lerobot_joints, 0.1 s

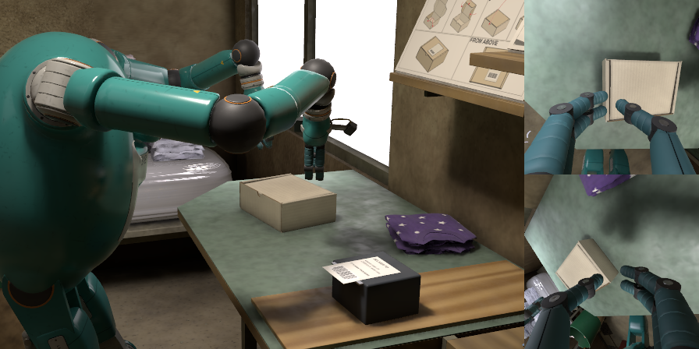R joints 80 52 -56 94 -88 75 -16, 524 -74 178, 10 41 -91, -28 -86 -42, 23, tips 0 -20 145, 12 20 146, -12 20 146. L joints 54 61 -26 115 -104 99 -17, 463 235 166, 20 -15 -97, 31 -93 20, 11, tips 0 14 145, 12 -13 146, -12 -14 146. Torso joints 474. Base. Camera 195 -1469 571, 14 95 -27, 99 -15 0
{"right_j1.pos": 80.4, "right_j2.pos": 51.9, "right_j3.pos": -56.1, "right_j4.pos": 94.2, "right_j5.pos": -87.7, "right_j6.pos": 74.8, "right_j7.pos": -15.9, "right_grip.pos": 18, "right_thumb_x.pos": 0.0, "right_thumb_y.pos": -20.3, "right_thumb_z.pos": 145.1, "right_index_x.pos": 11.5, "right_index_y.pos": 20.2, "right_index_z.pos": 146.1, "right_middle_x.pos": -11.5, "right_middle_y.pos": 20.0, "right_middle_z.pos": 146.3, "left_j1.pos": 54.4, "left_j2.pos": 60.8, "left_j3.pos": -26.4, "left_j4.pos": 115.0, "left_j5.pos": -104.2, "left_j6.pos": 98.9, "left_j7.pos": -16.9, "left_grip.pos": 9, "left_thumb_x.pos": 0.0, "left_thumb_y.pos": 14.3, "left_thumb_z.pos": 144.8, "left_index_x.pos": 11.5, "left_index_y.pos": -13.3, "left_index_z.pos": 146.2, "left_middle_x.pos": -11.5, "left_middle_y.pos": -13.9, "left_middle_z.pos": 145.8, "t1.pos": 474.1, "forward.pos": 0.0, "left.pos": 0.0, "turn_left.pos": 0.0}

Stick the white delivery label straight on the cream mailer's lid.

{"right_j1.pos": 80.2, "right_j2.pos": 52.5, "right_j3.pos": -55.9, "right_j4.pos": 95.4, "right_j5.pos": -87.8, "right_j6.pos": 74.6, "right_j7.pos": -15.2, "right_grip.pos": 18, "right_thumb_x.pos": 0.0, "right_thumb_y.pos": -20.8, "right_thumb_z.pos": 145.1, "right_index_x.pos": 11.5, "right_index_y.pos": 19.7, "right_index_z.pos": 146.1, "right_middle_x.pos": -11.5, "right_middle_y.pos": 20.0, "right_middle_z.pos": 146.4, "left_j1.pos": 54.2, "left_j2.pos": 61.1, "left_j3.pos": -26.2, "left_j4.pos": 116.0, "left_j5.pos": -104.1, "left_j6.pos": 99.0, "left_j7.pos": -16.3, "left_grip.pos": 9, "left_thumb_x.pos": 0.0, "left_thumb_y.pos": 15.1, "left_thumb_z.pos": 146.2, "left_index_x.pos": 11.5, "left_index_y.pos": -14.3, "left_index_z.pos": 147.2, "left_middle_x.pos": -11.5, "left_middle_y.pos": -13.9, "left_middle_z.pos": 146.8, "t1.pos": 474.1, "forward.pos": -30.5, "left.pos": -6.5, "turn_left.pos": -0.9}
